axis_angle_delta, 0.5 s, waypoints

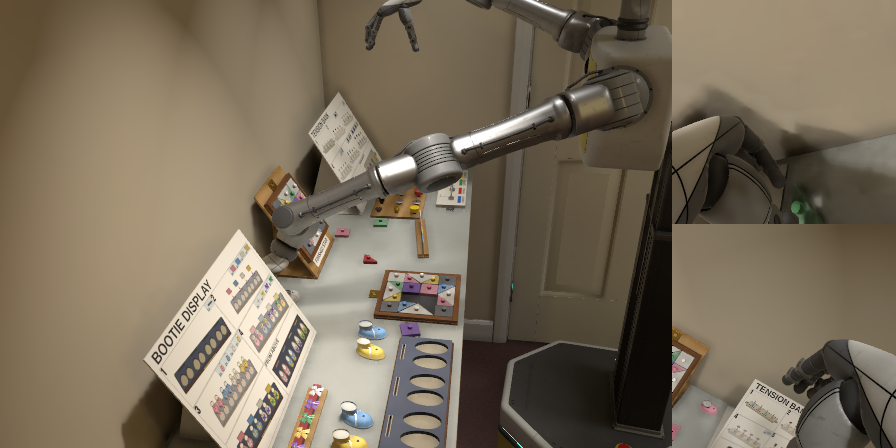R 624 -11 518, 5 0 -100, 100 0 5, 104, tips 9 -10 133, 25 112 135, 7 113 135, -11 113 131. L 802 550 27, -7 17 -98, -76 -64 -5, 14, tips 16 -30 122, 18 -73 124, 6 -46 80, -11 -43 71. Camera 195 1583 880, 32 -82 -47, -94 -33 -6

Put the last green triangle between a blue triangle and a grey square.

right position: 0.0 0.0 0.0
left position: -0.3 -0.1 -1.3; rotation: 0.52 -0.85 -0.09 0.1; gripper: 0.6; thumb: 0.1 -0.5 0.1; index: 0.1 0.6 0.0; middle: 0.0 0.0 0.0; ring: 0.0 0.0 0.0
